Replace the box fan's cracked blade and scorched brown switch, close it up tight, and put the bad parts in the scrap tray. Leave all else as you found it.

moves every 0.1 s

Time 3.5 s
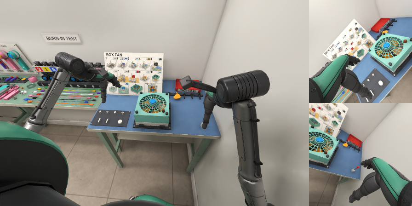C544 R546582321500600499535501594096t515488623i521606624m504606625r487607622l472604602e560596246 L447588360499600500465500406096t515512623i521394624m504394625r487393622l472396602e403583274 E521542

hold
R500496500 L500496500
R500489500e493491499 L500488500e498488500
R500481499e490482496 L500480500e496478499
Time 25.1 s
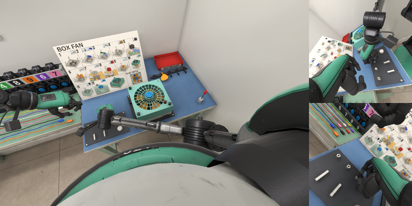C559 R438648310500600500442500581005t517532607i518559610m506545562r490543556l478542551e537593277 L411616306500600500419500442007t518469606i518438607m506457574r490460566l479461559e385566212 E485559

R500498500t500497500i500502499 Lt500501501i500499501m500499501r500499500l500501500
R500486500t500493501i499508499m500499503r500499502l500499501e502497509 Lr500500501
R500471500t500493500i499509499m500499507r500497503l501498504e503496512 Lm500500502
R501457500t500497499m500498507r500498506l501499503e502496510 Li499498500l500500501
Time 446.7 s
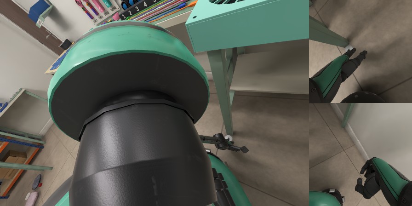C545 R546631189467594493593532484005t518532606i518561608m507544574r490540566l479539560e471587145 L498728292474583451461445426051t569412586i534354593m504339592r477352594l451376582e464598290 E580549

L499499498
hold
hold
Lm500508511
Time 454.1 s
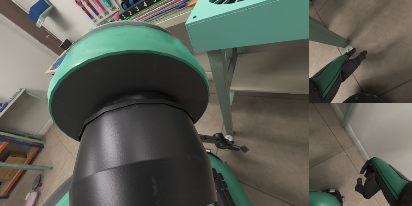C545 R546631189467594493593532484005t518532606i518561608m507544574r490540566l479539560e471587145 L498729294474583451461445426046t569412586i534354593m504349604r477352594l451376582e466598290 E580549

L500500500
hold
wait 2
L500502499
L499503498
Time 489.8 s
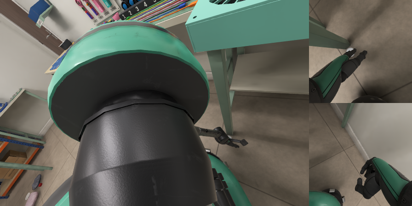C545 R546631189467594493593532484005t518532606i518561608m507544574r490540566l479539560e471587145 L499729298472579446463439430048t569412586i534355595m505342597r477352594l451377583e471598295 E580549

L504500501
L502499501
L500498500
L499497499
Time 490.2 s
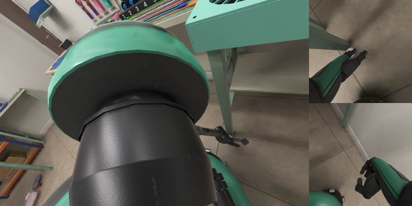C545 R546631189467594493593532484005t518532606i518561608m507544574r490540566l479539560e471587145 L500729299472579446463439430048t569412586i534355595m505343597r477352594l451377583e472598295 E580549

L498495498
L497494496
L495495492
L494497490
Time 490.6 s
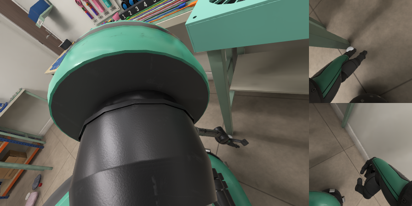C545 R546631189467594493593532484005t518532606i518561608m507544574r490540566l479539560e471587145 L499727297472579445463439430048t569412586i534355595m506343598r477352594l451377583e467598295 E580549

L494500488
L494502488
L495504491
L497505495
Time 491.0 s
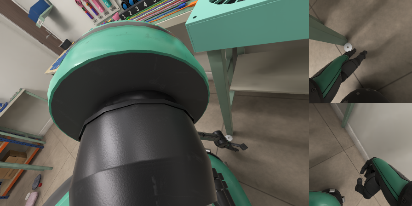C545 R546631189467594493593532484005t518532606i518561608m507544574r490540566l479539560e471587145 L496728292472579445463438430048t569412586i534355595m506343598r477352594l451377583e465598293 E580549

hold
hold
hold
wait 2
L501501501
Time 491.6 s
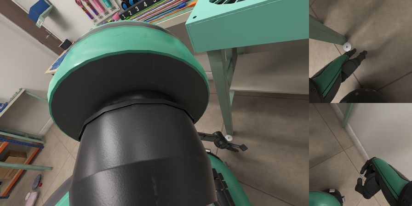C545 R546631189467594493593532484005t518532606i518561608m507544574r490540566l479539560e471587145 L496728292472579445463438430048t569412586i534355595m506343598r477352594l451377583e466598292 E580549

L501502502
L501502502
L502501502
L502501503
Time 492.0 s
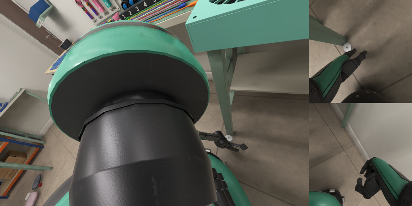C545 R546631189467594493593532484005t518532606i518561608m507544574r490540566l479539560e471587145 L497729293472579445463438430048t569412586i534355595m506343598r477352594l451377583e468598293 E580549

L502500503
L501500503m500499499
L501500503
L502500503
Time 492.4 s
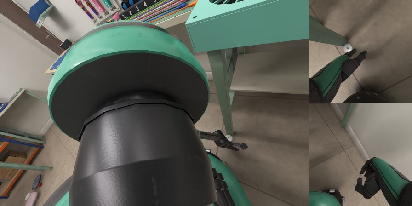C545 R546631189467594493593532484005t518532606i518561608m507544574r490540566l479539560e471587145 L497729294472579445463439430047t569412586i534355595m506345601r477352594l451377583e469598293 E580549

Lm500497496
Lm500496494
Lm500495493
Lm500494492
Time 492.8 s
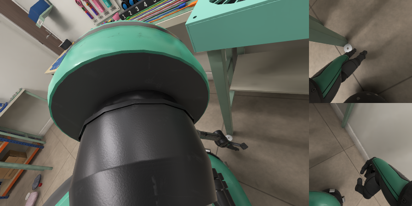C545 R546631189467594493593532484005t518532606i518561608m507544574r490540566l479539560e471587145 L497729294472579446463439430046t569412586i534355595m505346601r477352594l451377583e469598293 E580549

Lm500493492
hold
Lm500493490
hold
Lm500493489
hold
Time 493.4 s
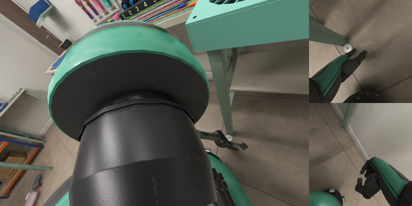C545 R546631189467594493593532484005t518532606i518561608m507544574r490540566l479539560e471587145 L497729294472579445464438430047t569412586i534355595m506345600r477352594l451377583e470598293 E580549

L502498503m500492488
L502497503
L502497503m501492487
L502497503
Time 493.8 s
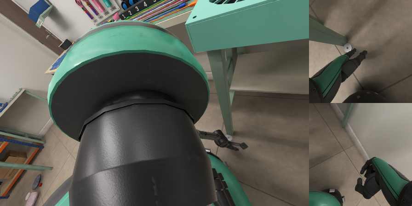C545 R546631189467594493593532484005t518532606i518561608m507544574r490540566l479539560e471587145 L497729294471578445464438431048t569412586i534355595m504344599r477352594l451377583e468598293 E580549

L502496503m502493488
L502495503m503491485
L503495503
L503495503m503491485
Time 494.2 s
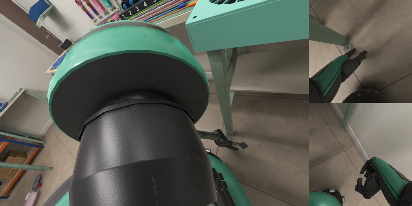C545 R546631189467594493593532484005t518532606i518561608m507544574r490540566l479539560e471587145 L497727294471578444464437431048t569412586i534355595m505343598r477352594l451377583e466598294 E580549

L503495504m503492486
L504495505m503493487
L504495505
L504495504m503494490
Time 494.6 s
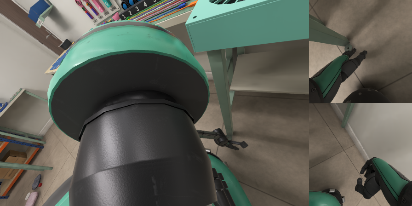C545 R546631189467594493593532484005t518532606i518561608m507544574r490540566l479539560e471587145 L497726294471578444464437431048t569412586i534355595m505344597r477352594l451377583e463597294 E580549

L503496504m503492488
Lm503493489
Lm503493490
L503499503501501499500
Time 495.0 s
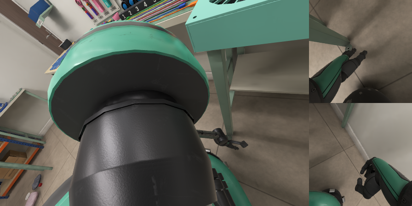C545 R546631189467594493593532484005t518532606i518561608m507544574r490540566l479539560e471587145 L497725294471578445464438430048t569412586i534355595m505344597r477352594l451377583e462597294 E580549

hold
Lm503493491
hold
L504498503m503494493
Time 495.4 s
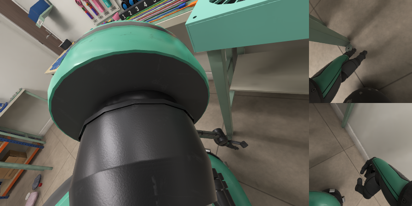C545 R546631189467594493593532484005t518532606i518561608m507544574r490540566l479539560e471587145 L497725294471578445464438430048t569412586i534355595m506344598r477352594l451377583e462597294 E580549

L505496503m503493489
L505495504
L505494504
L505495505
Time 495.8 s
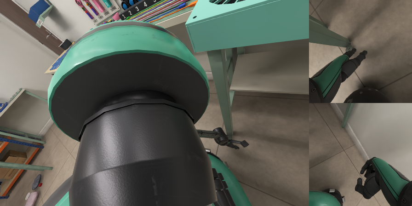C545 R546631189467594493593532484005t518532606i518561608m507544574r490540566l479539560e471587145 L498723295471579445464438430048t569412586i534355595m506344598r477352594l451377583e460597295 E580549

L505495505
L506496505m502493489e500499507
L506496504
L506497505
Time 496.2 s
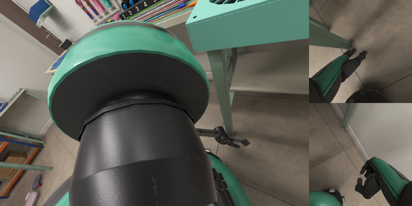C545 R546631189467594493593532484005t518532606i518561608m507544574r490540566l479539560e471587146 L500721296472580446464439429049t569412586i534355595m505340593r477352594l451377583e459596296 E580549

L504498504
Lm501500500
Lm500503505
L500499500m498505509
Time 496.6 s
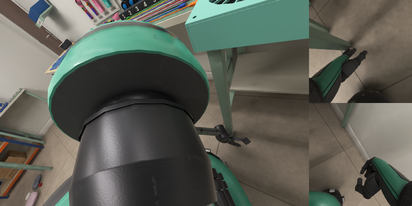C545 R546631189467594493593532484005t518532606i518561608m507544574r490540566l479539560e471587145 L501720297472579446463439430051t569412586i534355595m508337588r477352594l451377583e459596297 E580549

Lm498503506
Lm498504507
Lm498504506
hold
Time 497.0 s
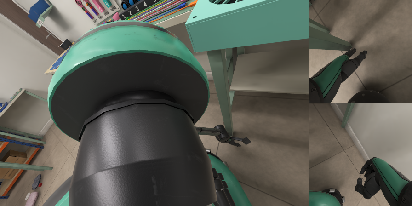C545 R546631189467594493593532484005t518532606i518561608m507544574r490540566l479539560e471587145 L501720297472579446463439430049t569412586i534355595m506342597r477352594l451377583e459596297 E580549

Lm499503503
Lm499501501
hold
hold
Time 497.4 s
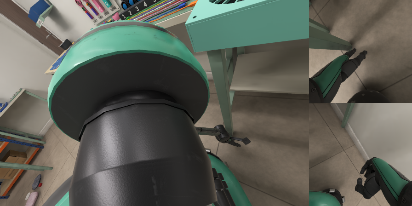C545 R546631189467594493593532484005t518532606i518561608m507544574r490540566l479539560e471587145 L501720297472579446463439430047t569412586i534355595m505345600r477352594l451377583e459596297 E580549

Lm500499499
Lm500499498
Lm500498498
hold
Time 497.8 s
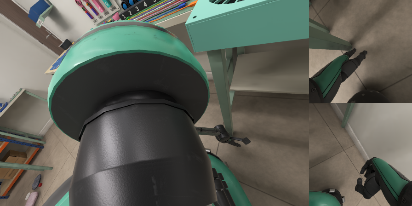C545 R546631189467594493593532484005t518532606i518561608m507544574r490540566l479539560e471587145 L501720297472579446463439430047t569412586i534355595m505345599r477352594l451377583e459596297 E580549

L501500502m501498498
L502500503m501499498
L502500503
L501500503m501499498
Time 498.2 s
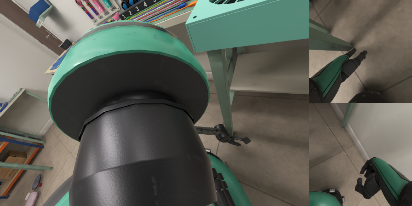C545 R546631189467594493593532484005t518532606i518561608m507544574r490540566l479539560e471587145 L501720298472579446463439430047t569412586i534355595m505345600r477352594l451377583e459596297 E580549

L502500503m501499498
L502500503
L501501503
L501501502
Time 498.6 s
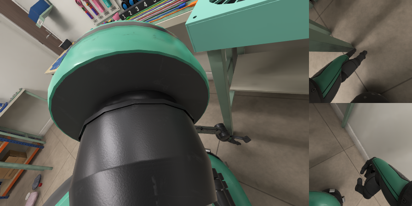C545 R546631189467594493593532484005t518532606i518561608m507544574r490540566l479539560e471587146 L502720300472580447463440429047t569412586i534355595m505345601r477352594l451377583e460596298 E580549

L501501501m501497496
Lm501497495
L500501500m501497494
Lm501497493
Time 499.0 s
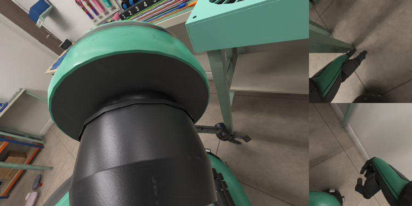C545 R546631189467594493593532484005t518532606i518561608m507544574r490540566l479539560e471587145 L502720300472580447463440429048t569412586i534355595m505343598r477352594l451377583e460596298 E580549

Lm501497493
Lm501497494
Lm501498495
Lm501498494
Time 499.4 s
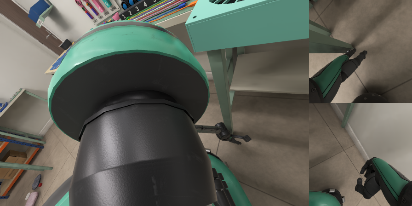C545 R546631189467594493593532484005t518532606i518561608m507544574r490540566l479539560e471587145 L502720300472580446463439430049t569412586i534355595m506341595r477352594l451377583e460596298 E580549

L499500500
Lm501498494
Lm500497493
Lm499499498
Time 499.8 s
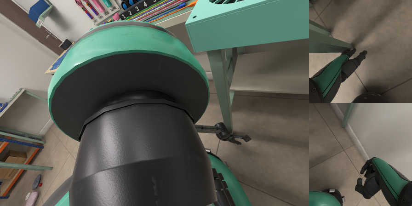C545 R546631189467594493593532484005t518532606i518561608m507544574r490540566l479539560e471587145 L502720300472579446463439430050t569412586i534355595m507340590r477352594l451377583e460596298 E580549

Lm499499500
L500499501m499500501
L500498500m499500502
L500497500m499501502
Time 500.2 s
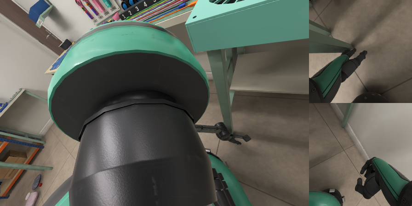C545 R546631189467594493593532484005t518532606i518561608m507544574r490540566l479539560e471587145 L502720300472579446463439430050t569412586i534355595m506340591r477352594l451377583e460596298 E580549

L499497500m500502505
L499496499m500503506
L499496497
L498497496
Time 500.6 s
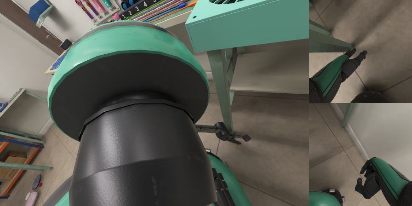C545 R546631189467594493593532484005t518532606i518561608m507544574r490540566l479539560e471587145 L502718300472579446463439430048t569412586i534355595m506342597r477352594l451377583e458595298 E580549

L497499495
L495503493502500499500
L494507491504500498500
L492510490504500498500
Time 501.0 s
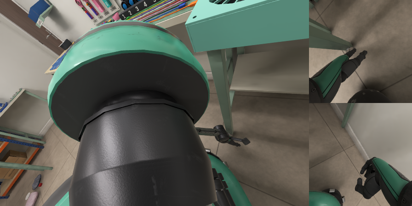C545 R546631189467594493593532484005t518532606i518561608m507544574r490540566l479539560e471587145 L500720297473581448462441428048t569412586i534355595m506343598r477352594l451377583e457595296 E580549

L492509491504500498500
L495505495
L498502498
hold
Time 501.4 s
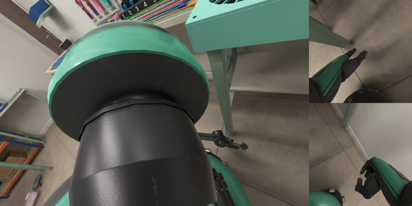C545 R546631189467594493593532484005t518532606i518561608m507544574r490540566l479539560e471587145 L498722295474583451461444426048t569412586i534355595m506343598r477352594l451377583e457596293 E580549

hold
hold
Lm498509510
Lm498513515
Lm498514514
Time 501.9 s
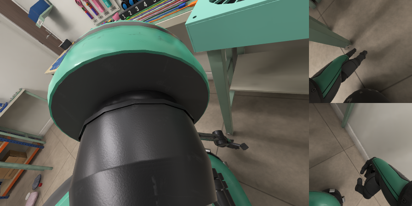C545 R546631189467594493593532484005t518532606i518561608m507544574r490540566l479539560e471587145 L498722295474583451461444427044t569412586i534355595m504351607r477352594l451377583e457596293 E580549

Lm499515513
Lm498516512
Lm499517510
Lm500518509
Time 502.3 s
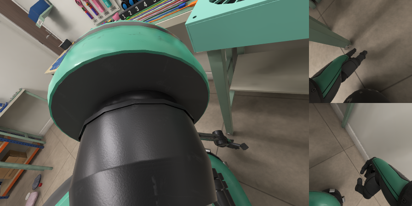C545 R546631189467594493593532484005t518532606i518561608m507544574r490540566l479539560e471587145 L498722295474583451461444427033t569412586i534355595m502374626r477352594l451377583e457596293 E580549

Lm500518508
Lm500513505
Lm500508502
Lm500505501
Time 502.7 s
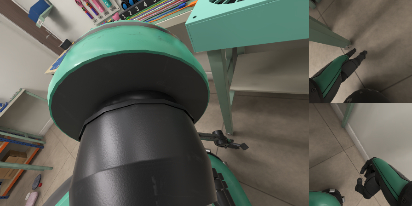C545 R546631189467594493593532484005t518532606i518561608m507544574r490540566l479539560e471587145 L498722295474583451461444427021t569412586i534355595m503397635r477352594l451377583e457596293 E580549

Lm501500500
L500500500m500498500
L500502502501501500500m500498500
L499504504501502500500m500498500
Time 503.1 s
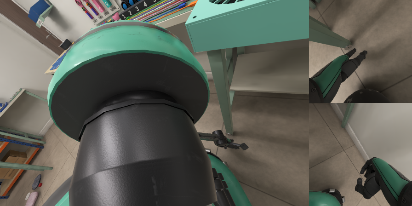C545 R546631189467594493593532484005t518532606i518561608m507544574r490540566l479539560e471587145 L498723295474583451461445426020t569412586i534355595m503399635r477352594l451377583e457596293 E580549

L499506507500504500500
L499508510500505500500
L498509510501505500500m500498500
L499509510501505501500m499500500
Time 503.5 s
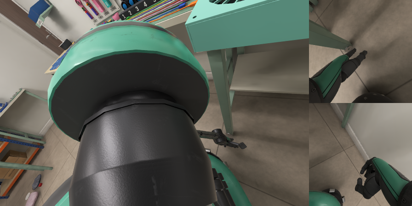C545 R546631189467594493593532484005t518532606i518561608m507544574r490540566l479539560e471587145 L497726299471584454456445429021t569412586i534355595m503397635r477352594l451377583e462597295 E580549

L501509511500504501500m500499500
L504508511500502500500
L503505508m500498500
L503502506m500498500
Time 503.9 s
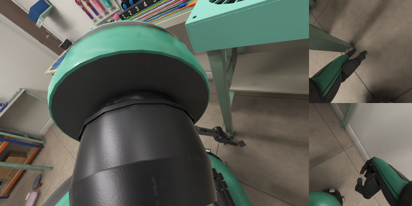C545 R546631189467594493593532484005t518532606i518561608m507544574r490540566l479539560e471587145 L498729303468583455454445430022t569412586i534355595m503396634r477352594l451377583e470598296 E580549

L501500505500501500500
L502500504
Lm500502500
Lm500503501
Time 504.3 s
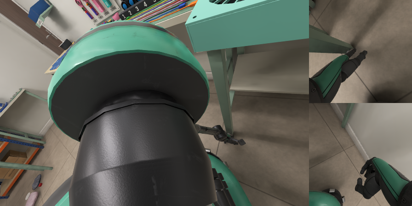C545 R546631189467594493593532484005t518532606i518561608m507544574r490540566l479539560e471587145 L498729305468583455453445431022t569412586i534355595m503396634r477352594l451377583e472598297 E580549

Lm500504501
Lm500502500
Lm500499500
Lm500501500
Lm500501500
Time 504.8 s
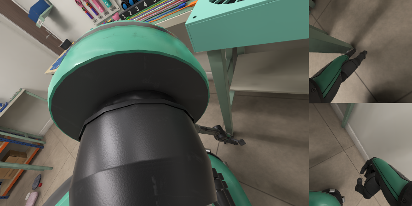C545 R546631189467594493593532484005t518532606i518561608m507544574r490540566l479539560e471587145 L498729305468583455453445431020t569412586i534355595m503400635r477352594l451377583e472598297 E580549

Lm500499500
Lm500501500
L501500500m500501500
L503500499m500499500
Lm500501500
L502499499m500501500
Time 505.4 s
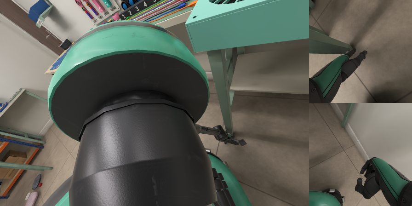C545 R546631189467594493593532484005t518532606i518561608m507544574r490540566l479539560e471587145 L499730304468583455453445431020t569412586i534355595m503399635r477352594l451377583e472598297 E580549

Lm500499500
L501499499m500501500
Lm500499500
hold
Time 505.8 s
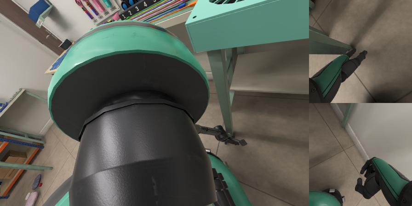C545 R546631189467594493593532484005t518532606i518561608m507544574r490540566l479539560e471587145 L500729304468583455453445431020t569412586i534355595m503400635r477352594l451377583e472598297 E580549

hold
Lm500498500
hold
hold
L502498500500499500500
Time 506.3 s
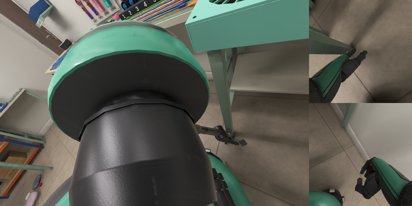C545 R546631189467594493593532484005t518532606i518561608m507544574r490540566l479539560e471587145 L500729304468583455453445431020t569412586i534355595m503399635r477352594l451377583e472598297 E580549

L503496500500498500500
L502496500500497500500
L502497500500497500500
L505498500500495500500
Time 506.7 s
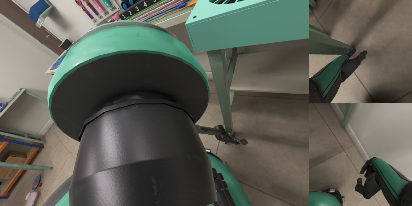C545 R546631189467594493593532484005t518532606i518561608m507544574r490540566l479539560e471587145 L501728304470583454456445429020t569412586i534355595m503399635r477352594l451377583e470598297 E580549

L506499500500492500500
L507500499500491500500
L507500499500492500500
L505501500500495500500
